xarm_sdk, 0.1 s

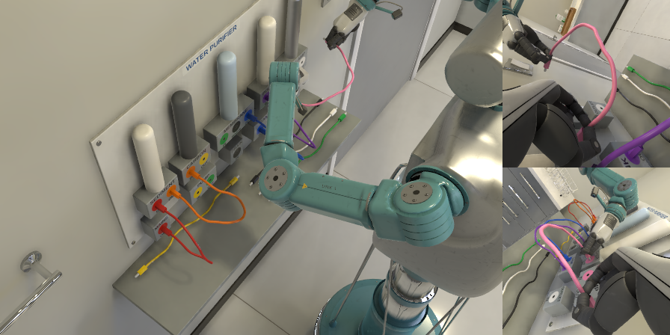R 497 -251 1179, 28 16 -95, 11 97 20, 0, tips 19 37 107, 19 53 109, 7 45 63. L 519 -61 1133, 36 0 -93, 1 100 0, 0, tips 18 -36 106, 20 -50 108, 7 -45 63. Base. Camera -47 845 2273, 35 -47 -81, -80 -61 0
right.set_servo_cartesian([497.4, -251.1, 1179.1, 167.9, 14.7, 170.3])
right.set_gripper_position(0)
right.move_thumb(18.6, 37.4, 106.9)
right.move_index(18.8, 52.9, 108.6)
right.move_middle(6.6, 44.9, 62.6)
left.set_servo_cartesian([518.9, -61.4, 1133.2, 179.7, 21.1, 179.4])
left.set_gripper_position(0)
left.move_thumb(18.3, -35.6, 106.2)
left.move_index(19.5, -50.2, 107.9)
left.move_middle(6.7, -44.7, 62.9)
base.move(0.0, 0.0, 0.0)

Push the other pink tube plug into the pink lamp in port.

right.set_servo_cartesian([498.6, -251.2, 1178.4, 167.9, 14.7, 170.3])
right.set_gripper_position(3)
right.move_thumb(19.8, 51.8, 98.4)
right.move_index(22.6, 38.8, 99.2)
left.set_servo_cartesian([525.7, -65.0, 1133.3, 179.8, 21.5, 179.7])
left.set_gripper_position(1)
left.move_thumb(19.3, -49.9, 98.8)
left.move_index(22.3, -36.9, 98.5)
